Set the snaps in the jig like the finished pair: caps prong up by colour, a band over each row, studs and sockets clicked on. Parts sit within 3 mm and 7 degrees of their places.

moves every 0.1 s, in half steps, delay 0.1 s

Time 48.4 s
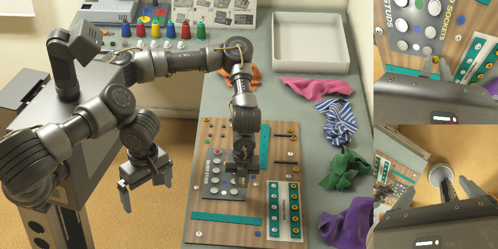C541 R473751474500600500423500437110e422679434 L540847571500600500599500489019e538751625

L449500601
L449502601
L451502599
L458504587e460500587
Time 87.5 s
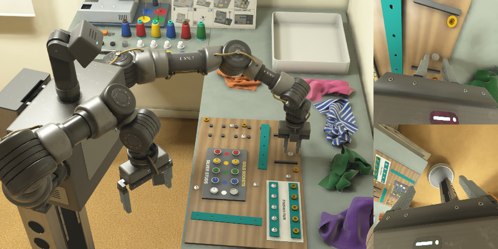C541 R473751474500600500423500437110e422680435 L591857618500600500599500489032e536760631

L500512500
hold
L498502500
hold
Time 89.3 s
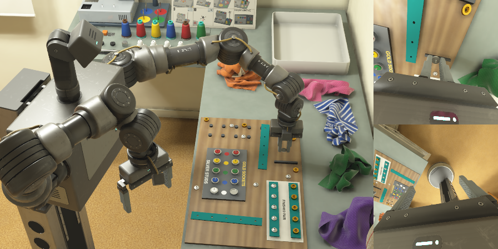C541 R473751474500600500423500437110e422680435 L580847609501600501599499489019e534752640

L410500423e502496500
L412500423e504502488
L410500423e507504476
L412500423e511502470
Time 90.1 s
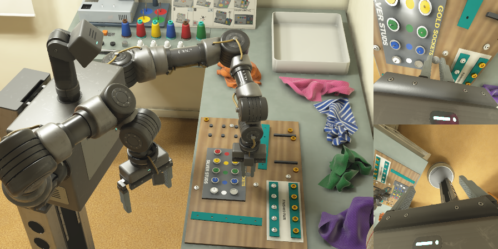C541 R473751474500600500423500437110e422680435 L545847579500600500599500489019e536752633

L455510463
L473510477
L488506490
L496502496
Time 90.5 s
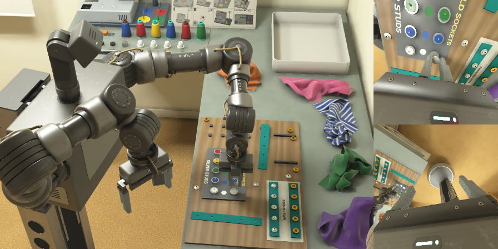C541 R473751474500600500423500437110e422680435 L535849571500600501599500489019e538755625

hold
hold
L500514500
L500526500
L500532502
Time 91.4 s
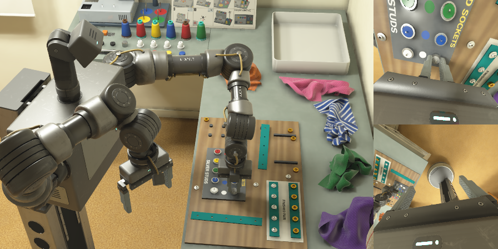C541 R474751474500600500423500437110e422680435 L535855570500600500599500490019e538760624

L500502500
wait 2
L500500500500500500510
L500500500500500500509
hold
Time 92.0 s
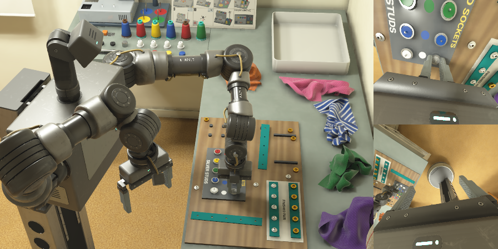C541 R473751474500600500423500437110e422680435 L535856570500600500599500489019e538760624

hold
L500498500
L500492500
L500484500500510500516e500484500
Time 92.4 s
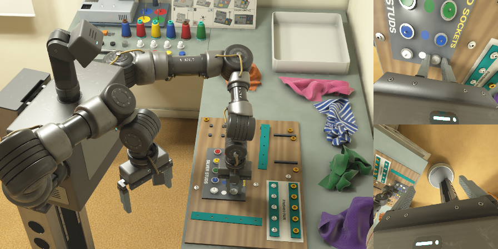C541 R473751474500600500423500437110e422680435 L535856570500600500599500489028e538760624

Re500500500 L500476498500526500500e502474500
L498474494498536500500e502474496
L494476488500542500500
L493476478500542500500
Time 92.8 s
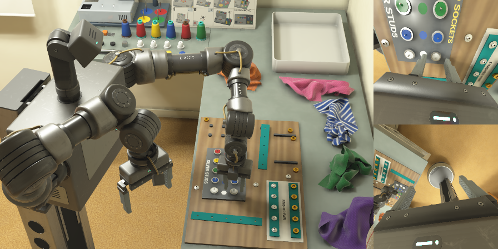C541 R473751474500600500423500437110e422680434 L535851569500600500596500472044e538756624

L491484472500542500500
L491490470500542500500
L491492468500542500500
L489496468500542500500
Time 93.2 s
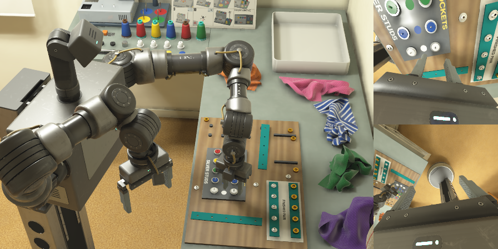C541 R473751474500600500423500437110e422679435 L533848564500600500584500445044e538753619

L489496468500542500500
L489498468500542500500
L491500468500542500500
L491500468500542500500e499490462
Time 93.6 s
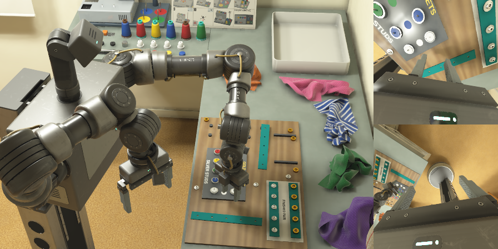C541 R473751474500600500423500437110e422679435 L531848558500600500565500424044e539752612

L489500468500544500500
L489500468500542500500
L489504468500542500500
L491506468500542500500
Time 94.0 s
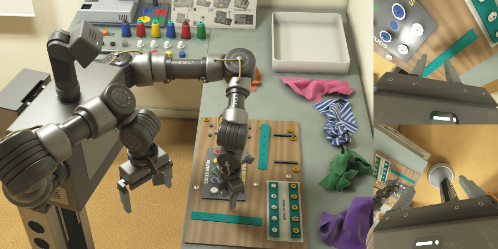C541 R473751474500600500423500437110e421680435 L529848551500600500539500408044e538751605

L491508468500542500500
L491510472500542500500
L493514478500542500500
L496512488498542500500
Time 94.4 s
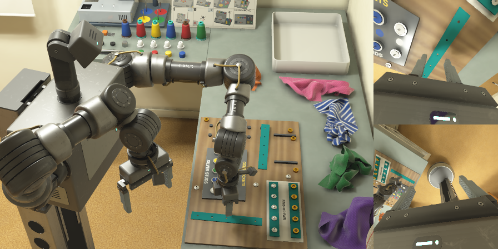C541 R474751474500600500423500437110e422680435 L527850545500600500511500401044e538752598

L498510494498542500500
L498506498500534500500
L500504500
hold
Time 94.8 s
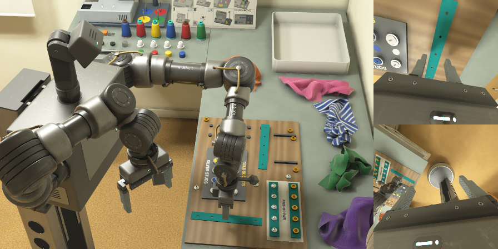C541 R474751474500600500423500437110e422680435 L526852544500600500486500401044e537752596

hold
hold
L500518500e502510496
L500536502e498520494
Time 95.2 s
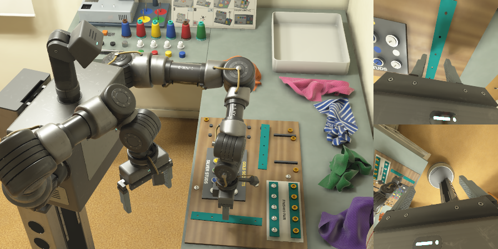C541 R473751474500600500423500437110e422680435 L527852544500600500485500401044e537753596

L500542502
L500532500
L500518498
L498510500
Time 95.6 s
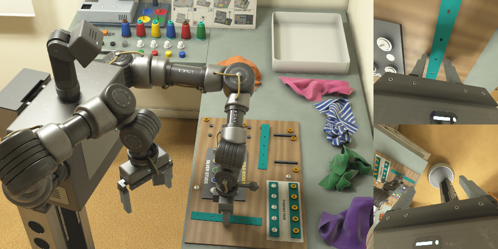C541 R474751474500600500423500437110e422680435 L527859544500600500486500401044e537757594

L498504500
L500502500
hold
L500500500500500500484
hold
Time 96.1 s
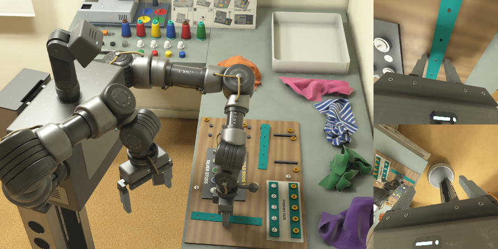C541 R473751474500600500423500437110e422680435 L527860544500600500485500401044e537758594

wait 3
L500500500500500500496
hold
hold
L500492500
L500480500
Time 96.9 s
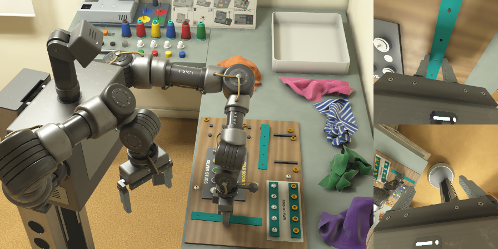C541 R473751474500600500423500437110e422680435 L527860544500600500485500401032e537758594

L500466500
L500460502500498500500
L500454510500484500500
L497456522500470500500
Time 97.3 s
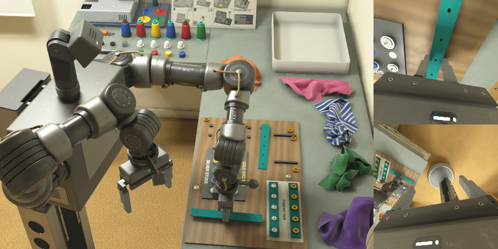C541 R473751474500600500423500437110e422680435 L527854544500600500486500401032e537754595

L495468536500460500500
L495480548500458500500
L492490554500458500500
L492496556500458500500e503494552
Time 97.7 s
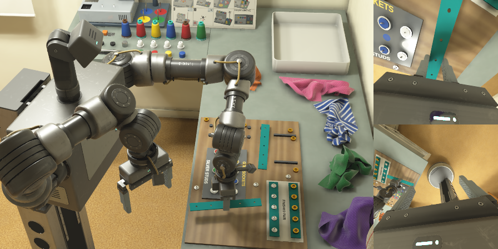C541 R473751474500600500423500437110e422680435 L526848550500600500510500401032e538750603

L492500558500458500500
L494500558500456500500
L492500558500458500500
L492500556500458500500
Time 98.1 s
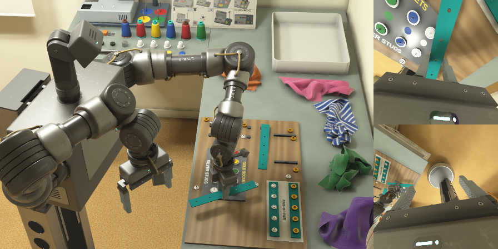C541 R473751474500600500423500437110e422680435 L525847561500600500538499408032e539750614

L492500556502458502500
L494500556502458502500
L492500556500458500500
L492500556500458500500
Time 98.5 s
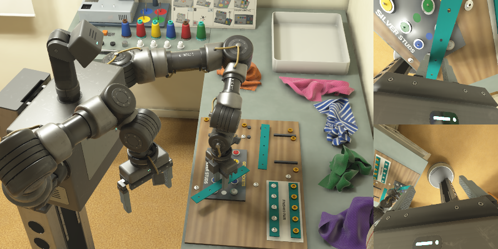C541 R473751474500600500423500437110e422680435 L523847573500600500563500423032e538751625

L492500558500458500500
L492500558500458500500
L492502556500458500500e484496554
Re500498500 L492502556502458500500
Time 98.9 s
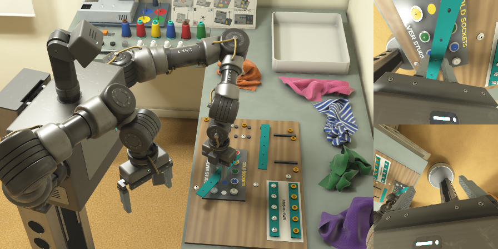C541 R473751474500600500423500437110e422680435 L522847584500600500583500444032e535752637

L495502548502458500500
L493506540500458500500
L497504528500458500500
L497506518500460500500
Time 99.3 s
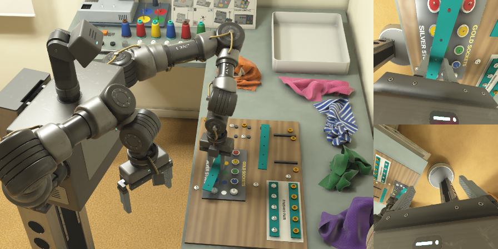C541 R473751474500600500423500437110e422679435 L521848593500600500596500471032e532752646

L500504508500474500500
hold
hold
hold
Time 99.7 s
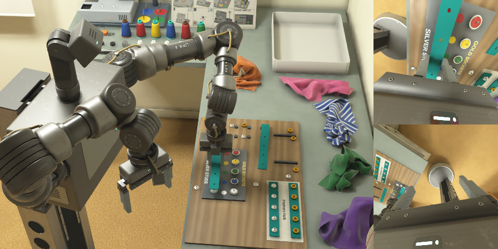C541 R474751474500600500423500437110e422679435 L521849596500600500599500489032e531753649

hold
L500510500
L500522498
L498524498
L500516500
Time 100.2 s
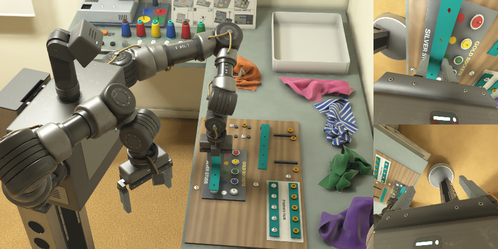C541 R473751474500600500423500437110e422679435 L520851596500600500599500489032e531754649

L500510500
L500508500
L500508500
L500508500
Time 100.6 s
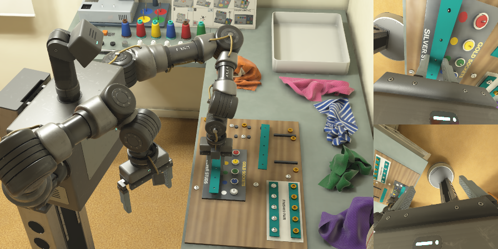C541 R473751474500600500423500437110e422679435 L520853596500600500599500489032e531756648

L500508500
hold
hold
hold
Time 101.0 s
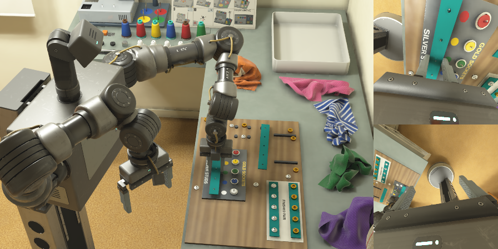C541 R474751474500600500423500437110e422679435 L520855596500600500599500489032e531757648

L500500500500498500510
hold
L500500500500500500500
hold
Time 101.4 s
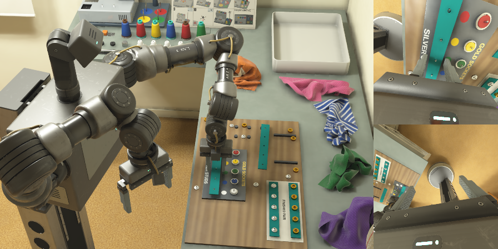C541 R474751474500600500423500437110e422679435 L521855596500600500599500489042e531758648

L500496500
L502482502
Re498500500 L510466506e496468512
L533464525500500500503
L561470544
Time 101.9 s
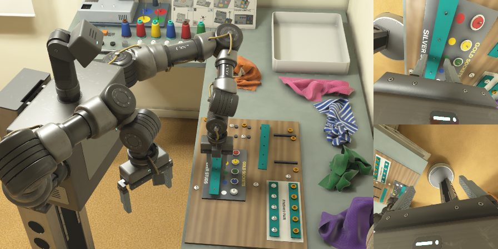C541 R474751474500600500423500437110e422679435 L522851597500600500599500489042e531755649

L582484560500502500500
L596492567
L600500571500504500500
L600500571e483492526
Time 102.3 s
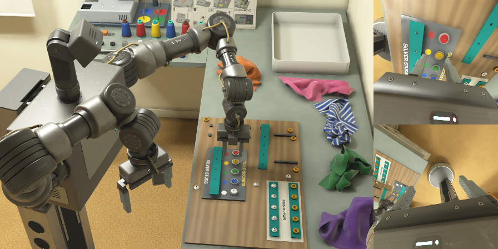C541 R473751474500600500423500437110e421679435 L538848608500600500599500488045e525751659

L600500571
L598500569500502498500
L586504562500504500500
L571508550
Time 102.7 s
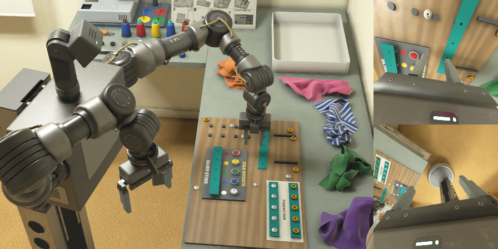C541 R473751474500600500423500437110e422679435 L558848622500600500599500486045e523750663

L549512531
L529514519502502498500
L512508508
hold
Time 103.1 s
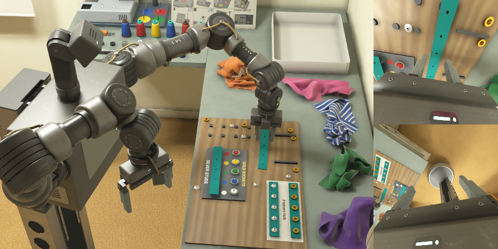C541 R474751474500600500423500437110e422679435 L567850628500600500599500484045e524752661

L500500500
hold
hold
L500524500
L500544500
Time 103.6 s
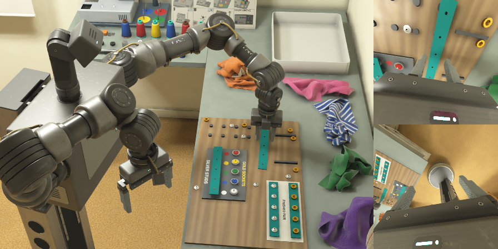C541 R474751474500600500423500437110e422679435 L567850629500600500599500484045e524752661

L498548500
L500534500
L500520500
L500510500
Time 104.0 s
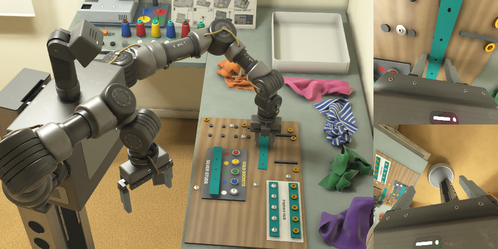C541 R474751474500600500423500437110e422679435 L567859629500600500599500484045e525756659

L500504500
hold
hold
L500500500500500500483
hold
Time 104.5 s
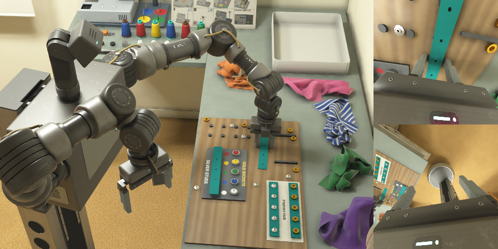C541 R473751474500600500423500437110e422679435 L567860629500600500599500484045e525757659

hold
hold
hold
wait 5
L500482500e498484502
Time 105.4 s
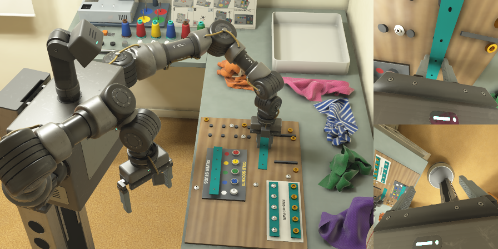C541 R473751474500600500423500437110e422679435 L567860629500600500599500484032e525757659

L498464498e496474506
L490444490e492468510
L477438475e492468514
L459450451498500500500e494474510
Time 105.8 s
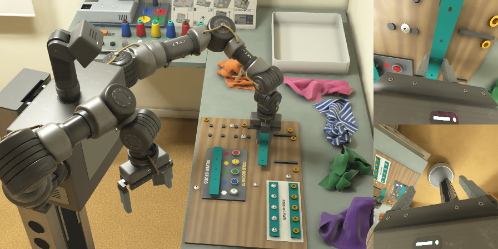C541 R474751474500600500423500437110e421680435 L566852627500600500599500484032e525754660

L440474430e502484494
L428492418498498502500
L426498414498496502500
L428502416496496502500
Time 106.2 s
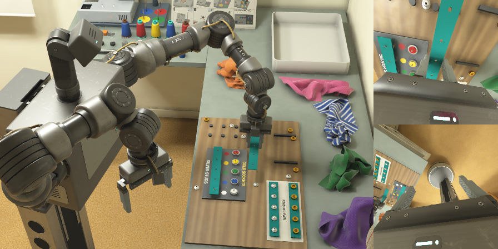C541 R473751474500600500423500437110e422679435 L554847614500600499599499485032e525750660

L428502416
L438504426496498502500
L448506440498496502500
Re500502500 L465510459498496500500e513504474
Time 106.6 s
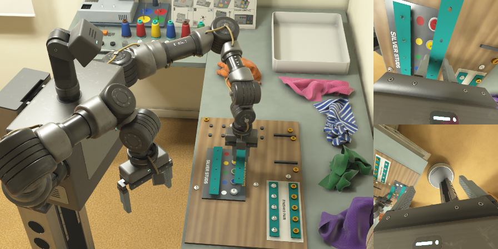C541 R473751474500600500423500437110e422679435 L541848598500600497599500487032e528752654

L477512475498498500500
L490508490
hold
hold
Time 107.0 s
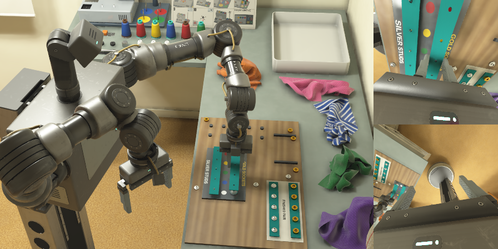C541 R474751474500600500423500437110e422679435 L537850594500600496599500489032e530753650

hold
hold
L500512500
L500524500
L500524500
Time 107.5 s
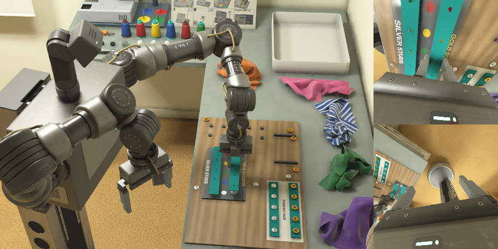C541 R473751474500600500423500437110e422679435 L537851594500600496599500489032e530753650

L502516498
L502510498
L500510500
L500508500
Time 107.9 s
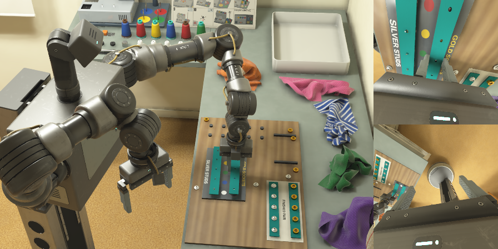C541 R474751474500600500423500437110e422679435 L537854594500600496599500489032e531756649

L500508500
L500506500
L498506500
hold
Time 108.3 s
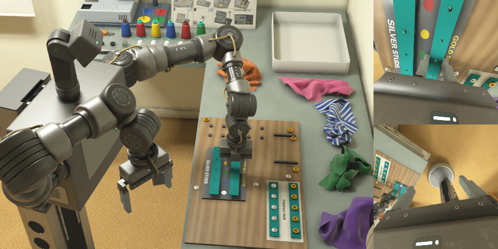C541 R474751474500600500423500437110e422679435 L537856594500600496599500489032e531757649

L500500500
hold
hold
L500500500500500500510
hold
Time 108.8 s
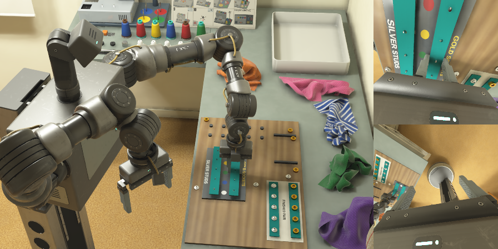C541 R473751474500600500423500437110e422679435 L537856594500600496599500489032e531757649

hold
hold
L500490502
L500472502
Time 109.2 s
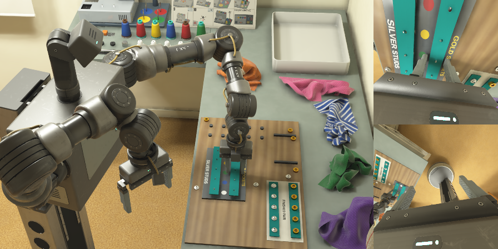C541 R473751474500600500423500437110e422679435 L537856594500600496599500489042e531757649

L499460520500492500488
L501460552502476500500
L501470588502464500500
L503484608502460500500e445488590
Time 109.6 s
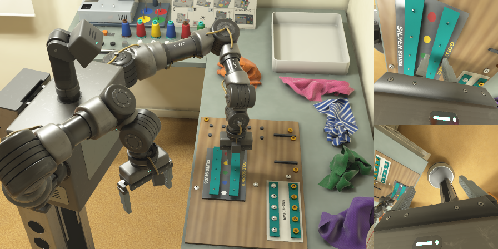C541 R474751473500600500423500437110e422679435 L538849600500600497600500499030e528753654

L503496618502460502500e437496594
L503500620502460502500e434498586
L503500620502460500500
L503500618502462500500
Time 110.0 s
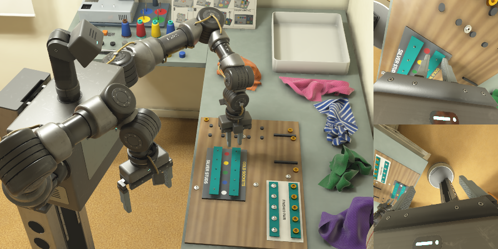C541 R474751474500600500423500437110e422680435 L538848623500600498597501526030e516752672

L503502618502462500500
L503502620502460500500
L501506612502460500500
L501510596502460500500
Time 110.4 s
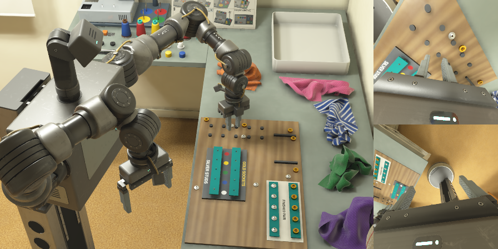C541 R473751474500600500423500437110e422679434 L539848647501600499586500551030e502754686

L502514568502460500500
L503518540502460500500
L501516518502470502500
L500508508502484500500
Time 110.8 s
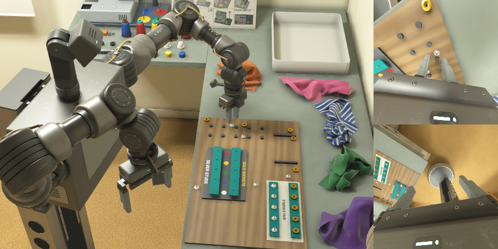C541 R473751474500600500423500437110e422679435 L539851659500600500569500572030e494755691

L500502500500496500500
hold
hold
L498518500
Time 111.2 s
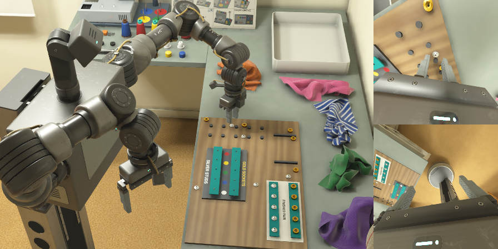C541 R473751474500600500423500437110e422679435 L539852660500600500566500575030e495756691

L498534500
L498540500
L500530500
L500520498
